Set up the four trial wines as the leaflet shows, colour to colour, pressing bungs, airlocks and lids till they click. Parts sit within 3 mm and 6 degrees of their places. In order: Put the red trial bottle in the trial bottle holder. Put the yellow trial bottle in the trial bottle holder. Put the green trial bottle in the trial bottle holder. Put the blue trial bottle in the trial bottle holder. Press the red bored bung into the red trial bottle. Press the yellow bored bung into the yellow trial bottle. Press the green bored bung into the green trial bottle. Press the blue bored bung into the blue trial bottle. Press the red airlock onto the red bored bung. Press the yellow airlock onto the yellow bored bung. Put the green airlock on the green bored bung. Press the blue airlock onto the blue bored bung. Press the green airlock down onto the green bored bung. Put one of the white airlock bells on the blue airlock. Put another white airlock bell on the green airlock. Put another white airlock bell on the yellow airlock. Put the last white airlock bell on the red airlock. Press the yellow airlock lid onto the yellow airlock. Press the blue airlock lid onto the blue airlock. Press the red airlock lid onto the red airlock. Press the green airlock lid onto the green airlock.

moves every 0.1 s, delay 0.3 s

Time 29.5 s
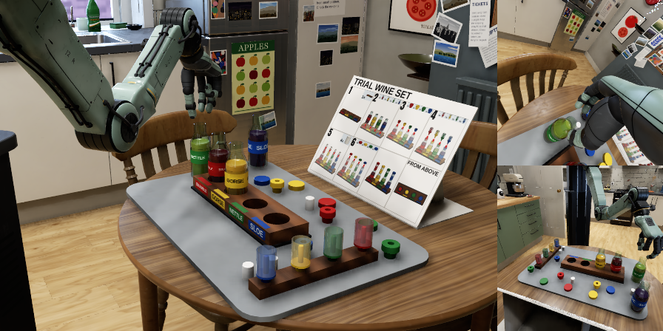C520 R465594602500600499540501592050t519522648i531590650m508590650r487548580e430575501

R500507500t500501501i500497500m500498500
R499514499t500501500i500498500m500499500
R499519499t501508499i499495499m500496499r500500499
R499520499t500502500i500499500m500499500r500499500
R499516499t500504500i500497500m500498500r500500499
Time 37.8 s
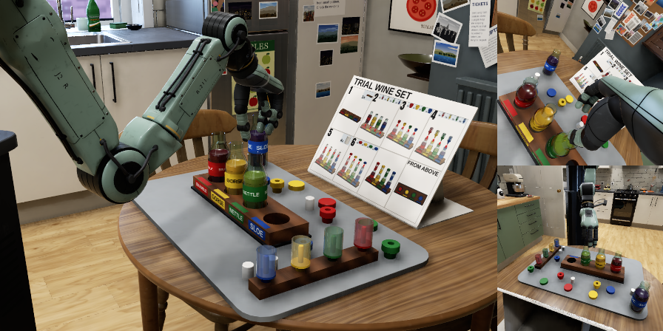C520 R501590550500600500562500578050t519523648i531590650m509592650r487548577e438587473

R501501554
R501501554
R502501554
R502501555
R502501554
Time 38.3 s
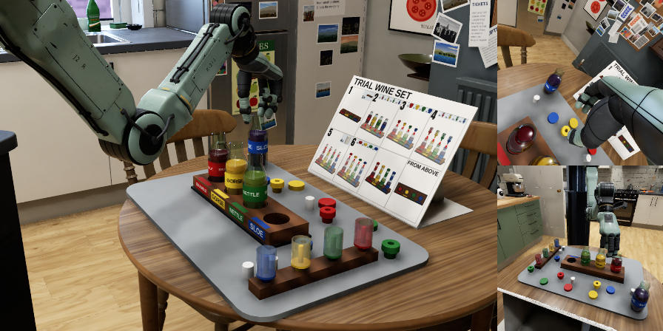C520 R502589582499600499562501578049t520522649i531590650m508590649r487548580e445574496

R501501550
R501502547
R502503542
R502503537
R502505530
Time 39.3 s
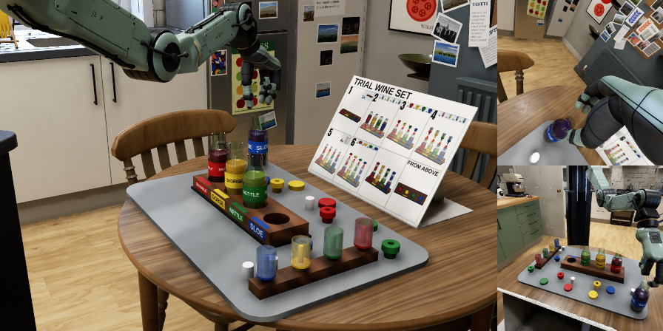C520 R504593624500600499562501578049t520523649i531590650m508590649r487548580e449545522

R499508499t500501500i500499500
R499515499
R499520499t500506499i499497500m500498500r500500499
R499521500t500502500i500498500m500499501r500500501
R499517500t500502500m500499500r500500501
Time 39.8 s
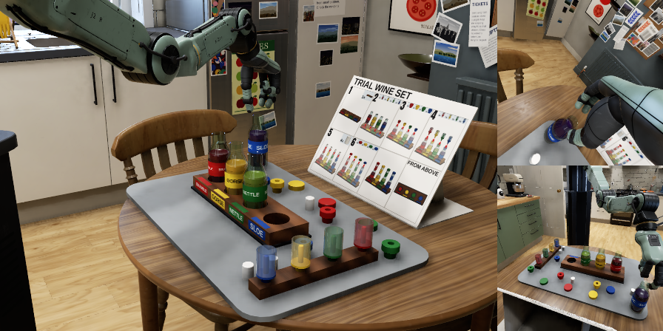C520 R503596624500600500562500578048t520523649i531589650m508590649r487548580e449546521

R499510500t500499500m500498500r500500501
R500504500
hold
hold
hold
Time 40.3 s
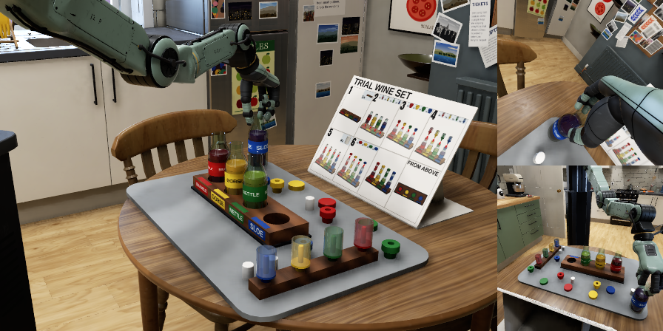C520 R503604624500600500562500578043t520526649i531587650m508588650r487548580e448547521

hold
Rt500503500i500496500m500497500
Rt500505500i500495500m500495500
Ri500495500
Rt500504500i500494500m500495500
Rt500504500i500494500m500499500
Ri500494500m500501500
Rt500504500i500499500m500502500
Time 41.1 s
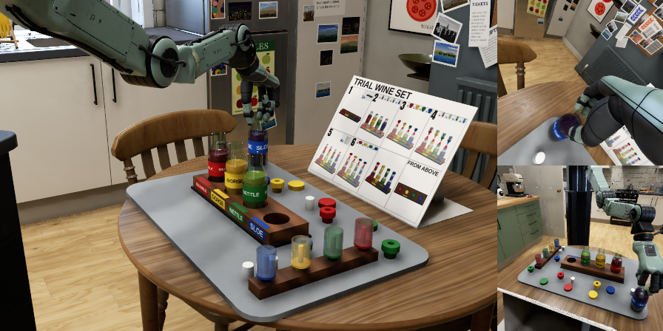C520 R503604624500600500562500578034t520530649i531582650m508583650r487548580e448547521

Rt500506499i499495499m500496499r500500499
Rt502521494i498488496m499488496r500500497
Rt504533487i497480493m499482493r500500496
R500497499t504534486
R500491499t503526491i497485495m500488496r500500496
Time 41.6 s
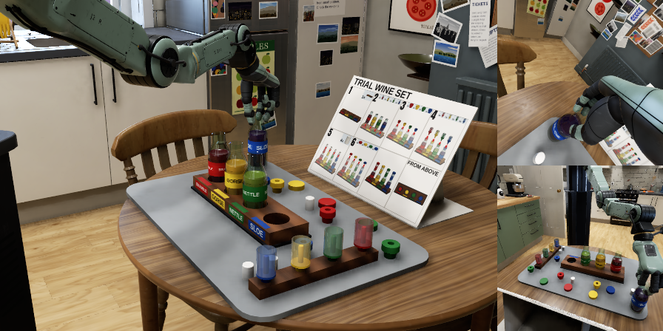C520 R503604624500600500562500578029t520533649i531579651m508583650r487548580e448547521

R502483494i497484495
R505478482501501500500t503530489i497482494m500486495r500500497
R509479469t504534486i497480493m499484493r500501497
R512484459500501500500t504535486m499483493r500501497
R515489453499501500500r500501497
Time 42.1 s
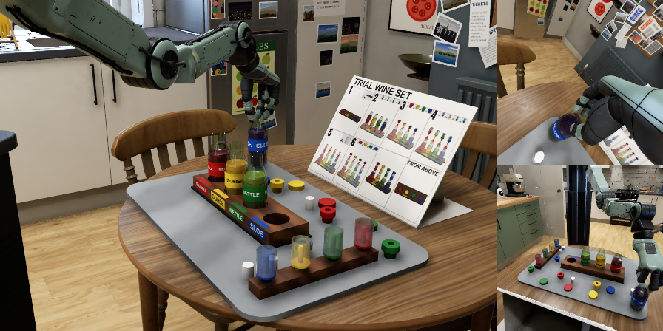C520 R504600622500600500562500578025t520535648i531578650m508580649r487548574e448551518

R515492450499501500500i497479493r500501497
R515492448499501500500
R515492447499501501500
R516492447499501501500r500501498
R516492448499502501500
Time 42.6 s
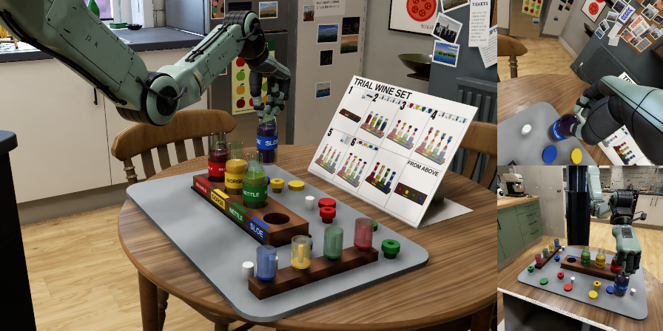C520 R510594601501600501564498577024t520535648i531577650m507579649r487550570e449564505

R515492447
R513492447499501500500
R510492446499501500500
R506492445
R501493445499501501500
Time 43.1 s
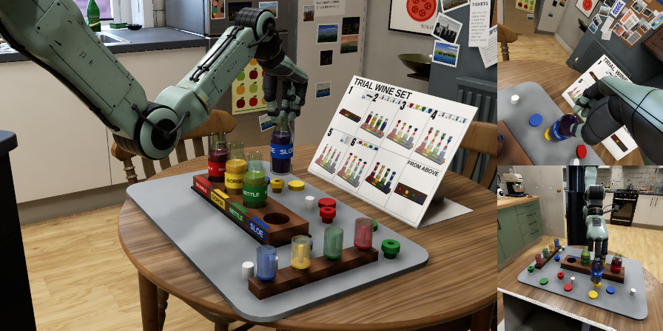C520 R518590572500600501566499575024t520535648i531577650m507579649r487551567e451574490

R496493446499502501500
R491493446
R486494447499501500500
R483499451
R485509460498501501500
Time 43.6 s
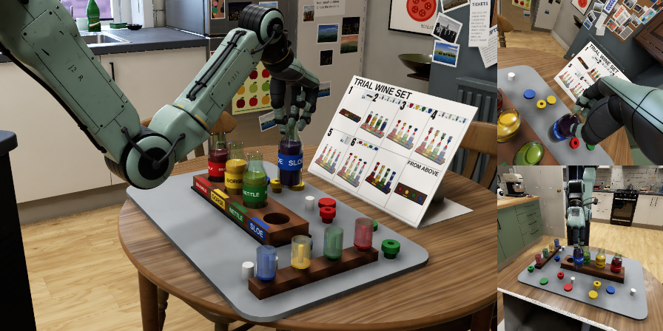C520 R520586540500600502568499574024t520535648i531577650m507579649r487551567e448584472

R489515472
R495516486499501501500
R499512496
hold
hold
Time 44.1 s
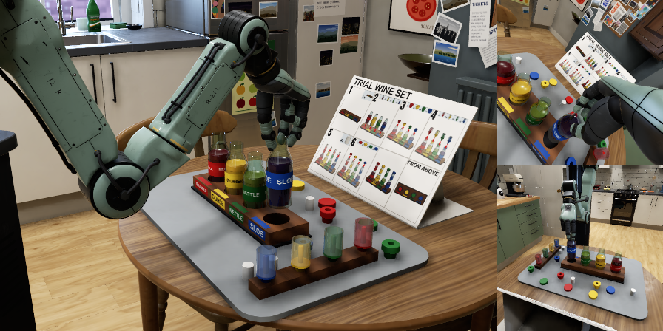C520 R512589519500600501569499573024t520535648i531577650m507579649r487551567e439590461

hold
hold
R500504500
R500508500
R500509500
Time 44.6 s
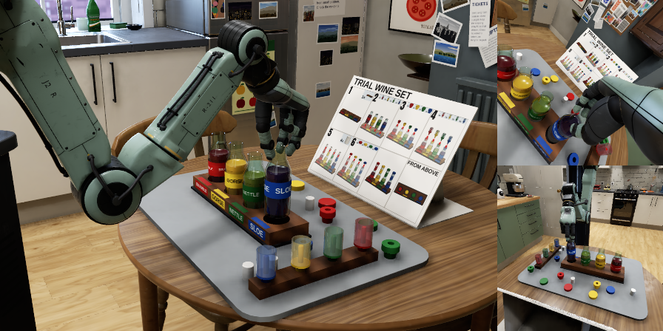C520 R512592518500600500569500572024t520535648i531577650m507579649r487551567e438590461

R500507500
R500504500
hold
hold
hold
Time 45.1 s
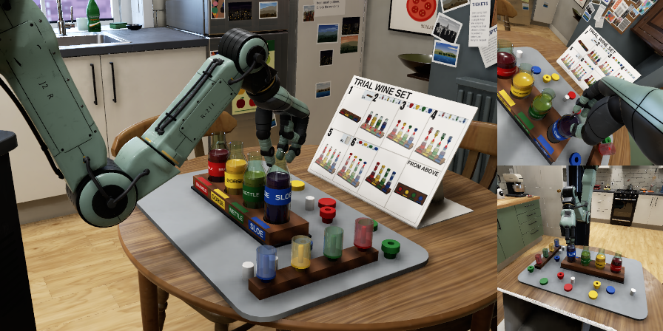C520 R513596518500600500569500572024t520535648i531577650m507579649r487551567e436591459

R499504500
R499510500
R500511500
R500510500
R500507500
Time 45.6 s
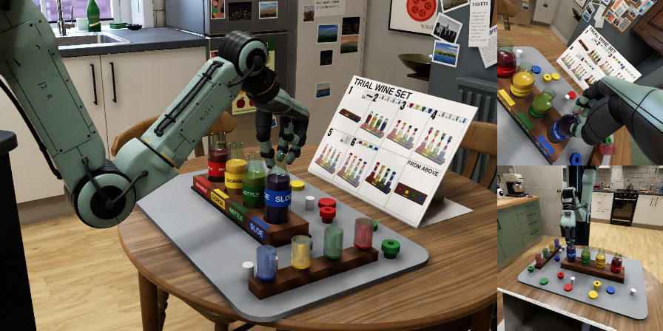C520 R513597518500600500569500572024t520535648i531577650m507579649r487551567e435591459

R500504500
R500501500
hold
hold
R500501500t503527490i497484494m500488495
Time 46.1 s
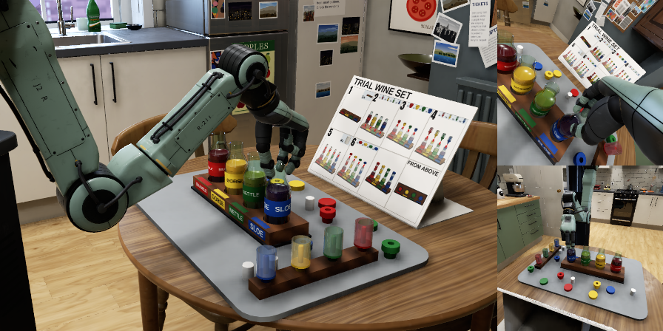C520 R513603519500600500569500572024t520535648i531577650m507579649r487551567e433592458

R500500500t501509498i499494499m500496499
Rt500499500i500501500m500501500
R500499500
R500496500i500501500m500501500
R500492500t500500499i500501500m500501500
R500489500t500498500i500503500m500503500
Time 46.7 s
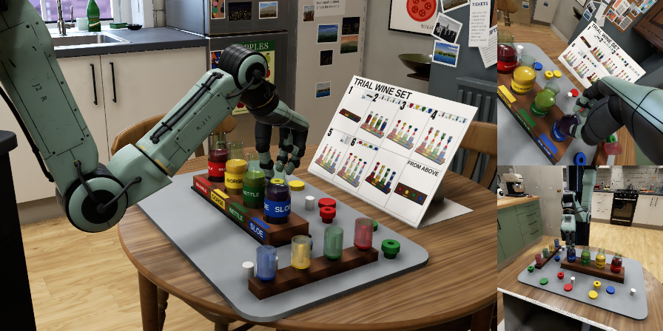C520 R512603519500600500569500572028t520532648i532579650m508581649r487551567e433592458

R500487499t500494500i500508500m500507500r500499504
R504480497t500490500i499510499m500510500r500498507
R510477494t500491500i499509499m500509500r500498509
R522490489m501504500r500499507
R533509485i500502500r500499505
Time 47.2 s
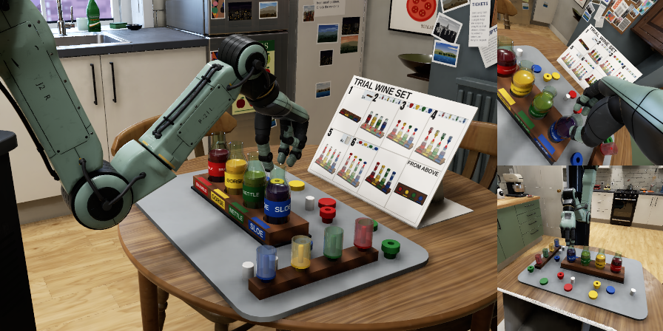C520 R513596518500600500569500572041t519527648i531586650m508588650r487550571e436591459

R536523493m500499500r500500503
R533531506r500500502
R529533518
R524533526
R521532531
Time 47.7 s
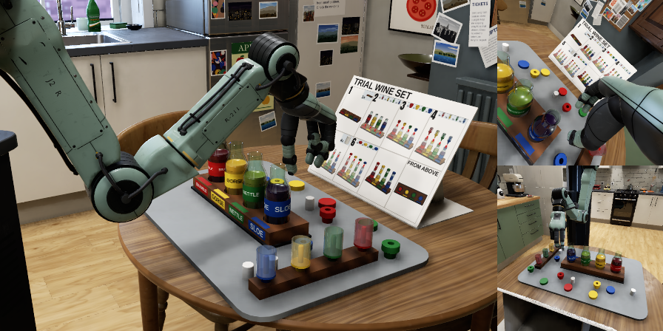C520 R527599514499600500569500572051t519521648i531591650m508591650r487548579e444589459

R518532531
R515528528
R511525521
R506518512
R501513504
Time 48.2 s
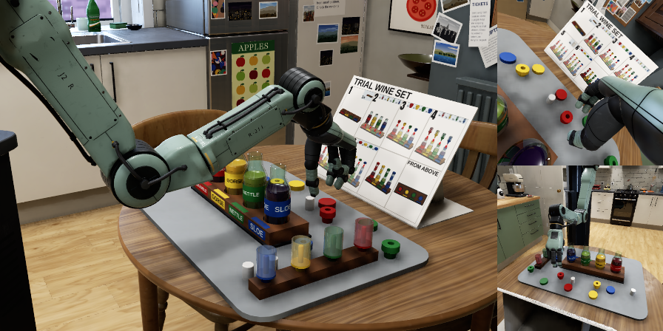C520 R540617528499600500569501572051t519521648i531591650m508591650r487549579e450585465

R500507501
hold
hold
R499506500t500501500i500499500m500499500
R498512500i500500501m501500500
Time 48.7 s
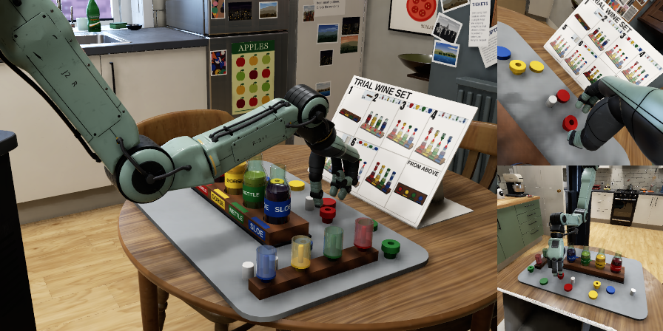C520 R542624533500600500569500572051t519521648i531591650m508591650r487549579e451584467

R498517500t501509500i500496500m500496500r500500499
R499518501t500500501i500499500m500499500r500500501
R500513501t500501500i500498499
R500508500t500511498i499493499m500494499r500500498
Rt500501500i500499500m500499500r500499500
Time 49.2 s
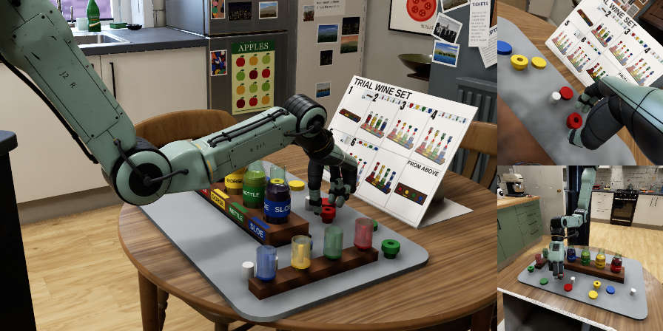C520 R542631533500600500569500572043t520526648i531588650m508589650r487549579e450584466

R500501499t500498500r500499500
Rm500502501r500500501
hold
Rt500501500i500499500m500499500
Rt500505500i500496500m500495500
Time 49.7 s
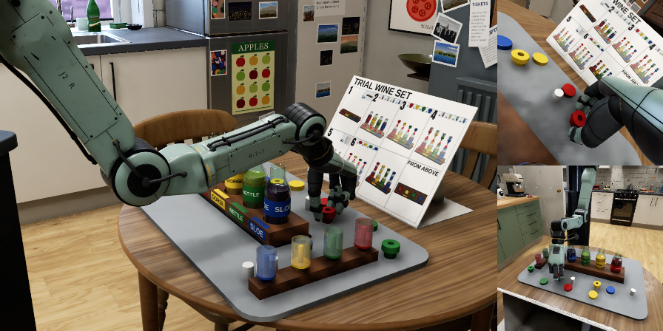C520 R542633533500600500569500572043t520525648i531587650m508588650r487548579e449585466

Rm500495500
Ri500496500m500495500
Rt500503500i500496500m500495500
Rt500503500i500496500m500495500
Ri500496500m500495500
Rt500498500i500496500m500500499
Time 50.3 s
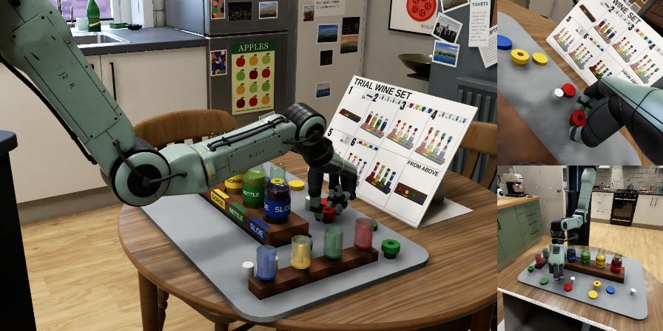C520 R542633533500600500569500572034t520529648i531583650m508582650r487548579e449585466

Rt500501500i500501500m500499499
Rt501516496i499495498m500493497r500500498
Rt503530491i498489496m499486495r500500496
Ri498487496
R500499500t502526492i498487497m499486495r500500496
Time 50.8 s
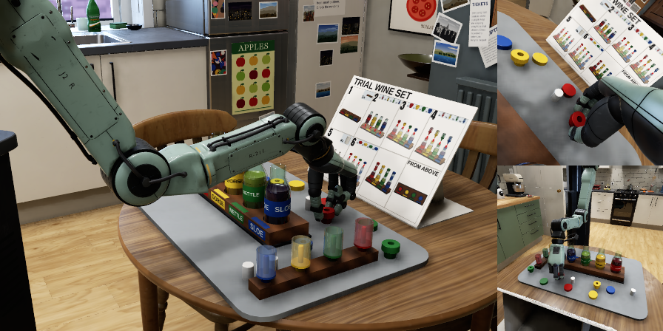C520 R542633533500600500569500572032t520529649i531580650m508580650r487548579e449585466

R500494500t501526492i499486496m500486495r500500497
R499487502r500500497
R493479509500498500500r500501497
R485473518500497500500
R476472528500497500500t501529490i497487496m500484494r500501497
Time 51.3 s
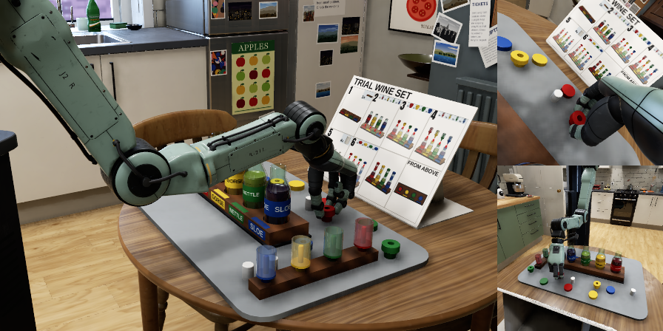C520 R542631533500600500569500572026t521533648i531578649m507578649r487548574e450585466

R471474534500496500500t502533488i497485496m500482493r500501497
R468475537500495500500t502536486i497483495m500481492
R468475538500495500500r500501498
R468476538500495501500i497483494m499481491r500502499
R467476537500495501500
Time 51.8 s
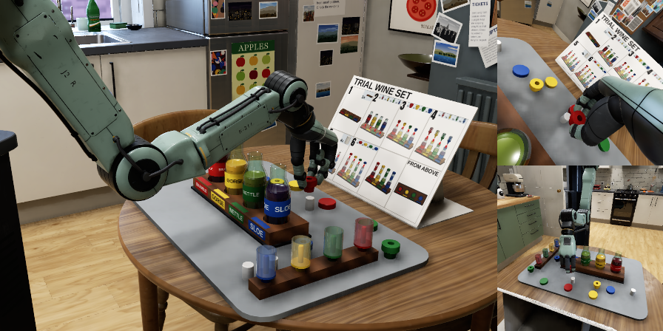C520 R529616548501600501564499577025t521533648i531578650m508578650r487550569e447584472

R465475536500495500500
R463476533500496500500
R460476528500496501500
R457475523500495501500
R453476516500495500500
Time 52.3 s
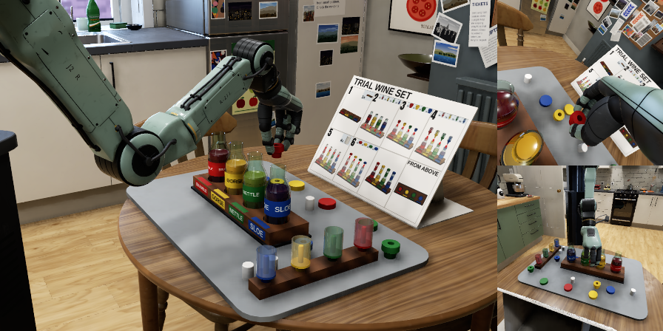C520 R512604567501600500558499582025t521534648i530577649m507578649r487552568e444582481

R452478509500495500500
R454483504500495501500
R461488501500496501500
R477499500
R491507500499499501500
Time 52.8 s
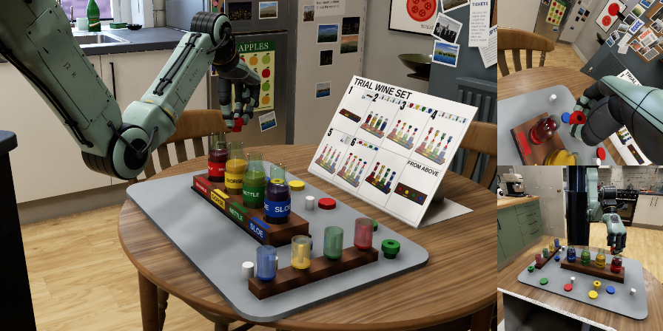C520 R485590576501600501550499587025t521533648i530577649m507578649r487552568e435582487

R499507500
Rt501536486
R500500499
hold
R500501500
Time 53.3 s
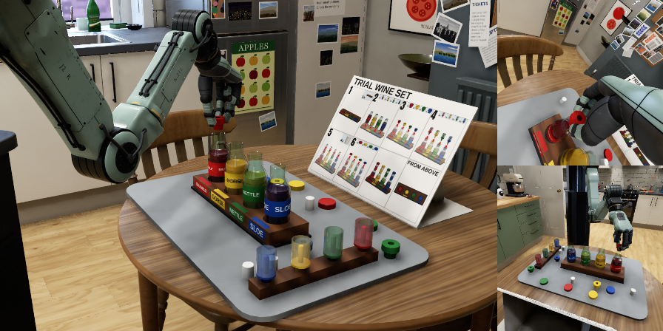C520 R478591576501600500548500588025t521533648i530577649m507578649r487552568e433583486

R501504501
R501508501
R501509500
R500509500
R500509500
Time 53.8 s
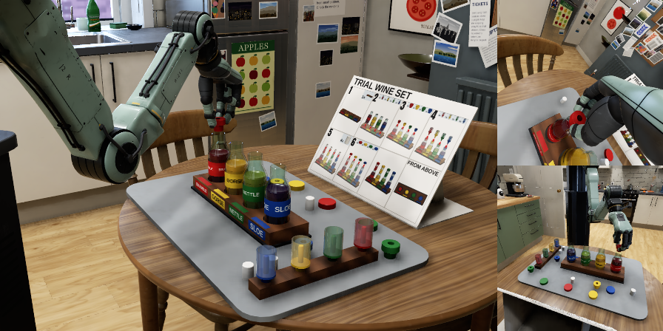C520 R479592576500600500548500588025t520533648i530578649m507578649r487552568e433584486

R500510500
R500511500
R500511500
hold
hold
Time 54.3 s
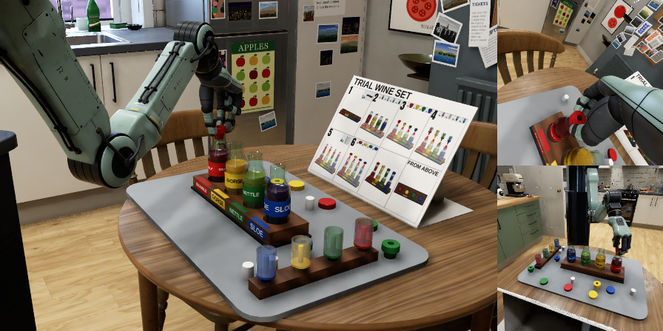C520 R479598576500600500548500588025t520533648i530578649m507578649r487552568e431585484

Rt500536486
hold
hold
R500502499
R500498500
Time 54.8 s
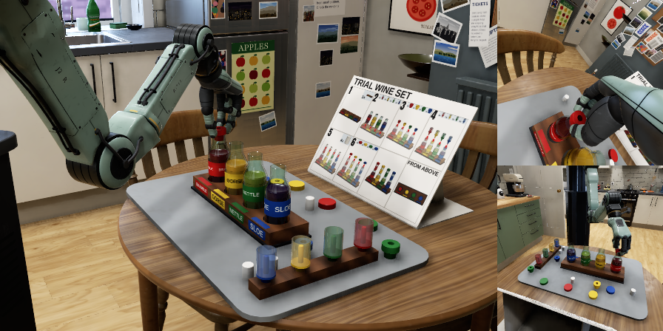C520 R479598576501600501548499588025t519533648i530578649m507578649r487552568e431585483

R500498500
hold
hold
hold
R500499500t502527491i498487496m500485494
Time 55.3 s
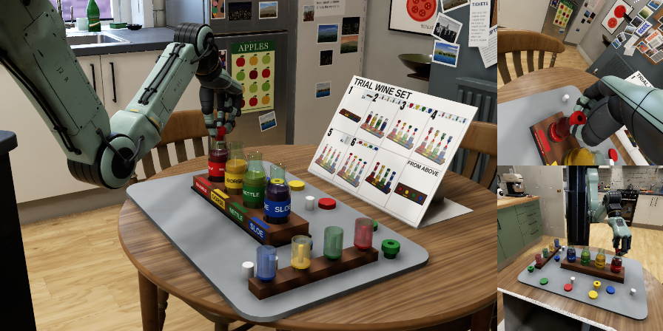C520 R479598576500600500548500588026t519533648i530578649m507578649r487552568e431585484

R500500500t500510498i499496499m500495498
Rt500499500i500501500m500501500
hold
R500496500i500501500
R500492500t500500499m500501500
R500488500t500498500i500503500m500502500
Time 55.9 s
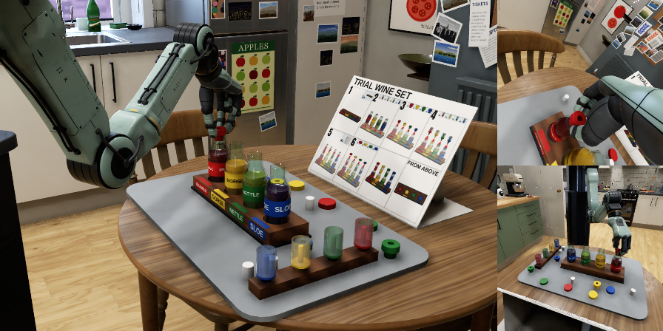C520 R479598576500600500548500588029t518531648i531579650m507580650r487552568e431585484

R502485500500499500500t500494500i500507500m500507500r500498503
R512484500500496500500t501491501i500511500m500510500r500499506
R525488499500491500500i500508500m501508500r500499506
R538503500500487501500r500499507
R546519500500485501500r500498505
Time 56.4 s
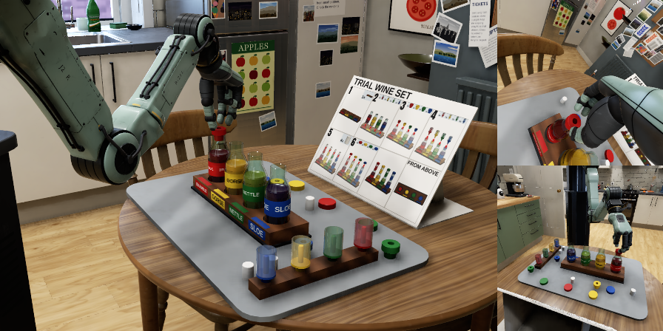C520 R479592576501600500547499589038t518527648i531585650m507584650r487551569e433584486

R547528499500484500500r500498505
R545533499501485500500
R540538499501487500500
R534542499501489499500
R524543500501492499500
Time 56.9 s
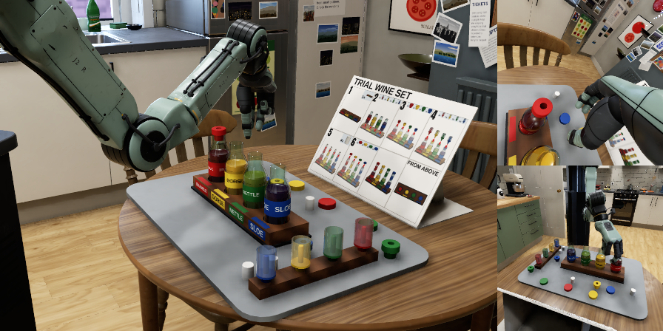C520 R501599576500600499522501598050t519521649i531591650m508591650r487548579e446578488

R514540500501495499500
R506530500
R501519500
R499509500
hold
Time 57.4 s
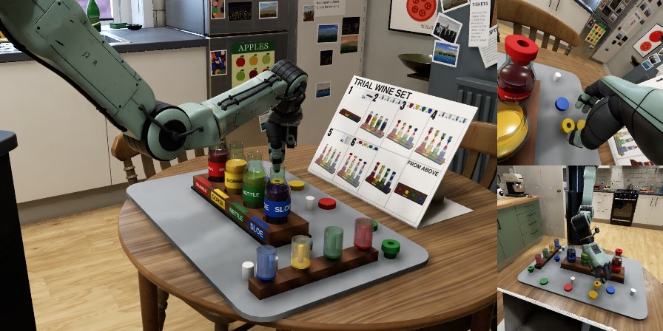C520 R516622576500600500506500600050t519521649i531591650m508591650r487548579e456573488

hold
R500507500t500502500i500499500m500498500
R500513500i500501500m500499500
R500517499t501508499i500497500m500497499r500500499
R500517499500500500500t500502500i500499500m500499500r500500501
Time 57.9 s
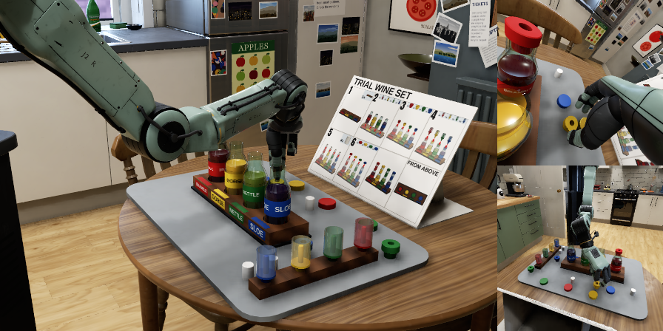C520 R516624576500600501506499600050t519521649i531591650m508591650r487548579e455573487

R500514500t500502500r500500501
R500509500t500508499i500497500m500495500r500500498
Rt500499500i500499500m500499500r500501500
Rr500500501
Rr500500501
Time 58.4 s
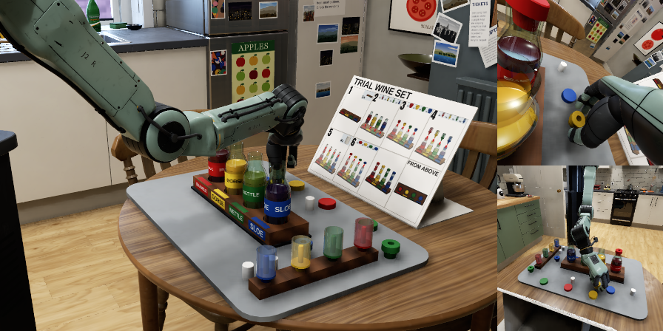C520 R516633576500600500506500600042t520527649i531589650m508587650r487548580e456573487

hold
Rt500501500i500499500m500499500
Rt500505500i500496500m500495500
hold
Rt500505500i500496500m500495500
Rt500504500i500496500m500495500
Ri500496500m500495500
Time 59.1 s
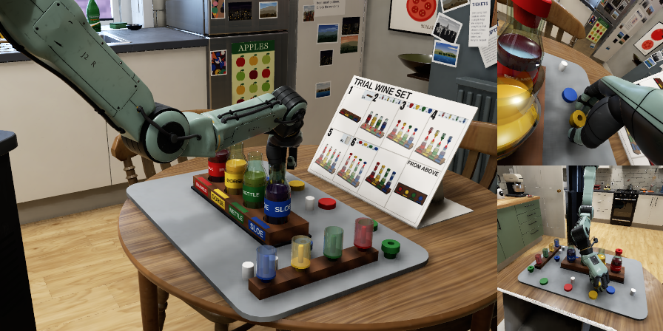C520 R516633576500600500506500600041t520527649i531587650m508586650r487548580e455573487

Rt500499500i500496500m500501500
Ri500496500m500501500
Ri500496500
Rt500508499i499498500m500496499
Rt501520495i499493498m499490497r500500497
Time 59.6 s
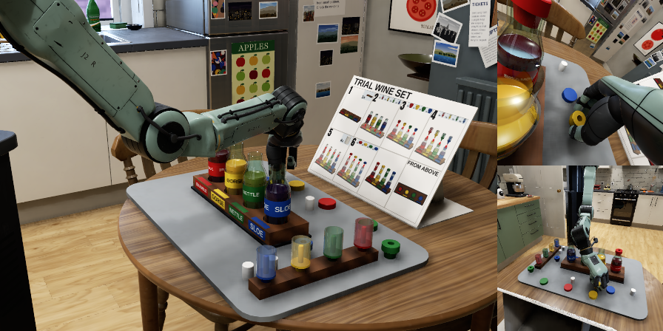C520 R516633576500600500506500600031t520531649i531580650m508581650r487548580e455573487

Rt502521495r500500496
Ri499491497m499491497
R500495500t502522494i498489497m500489496r500500497
R500488500t503526492i498487496m500487495r500500497
R500477500r500500497
